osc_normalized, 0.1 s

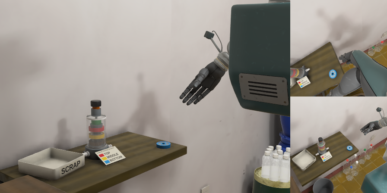R 479 -224 183, 8 83 -55, 76 -41 -51, 96, tips 15 -12 123, 21 106 124, 4 106 125, -13 107 122, -28 104 102. Base. Camera -334 798 412, 70 -69 -19, -70 -71 0

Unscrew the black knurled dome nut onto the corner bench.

[0.010, 0.120, -0.005, 0.029, 0.015, 0.045, -1.00, 0.000, 0.000, 0.000, 0.000, 0.000, 0.000, 0.000, 0.000, 0.000, 0.000, 0.000, 0.000, 0.000, 0.000, 0.000, 0.000, 0.000, 0.000]
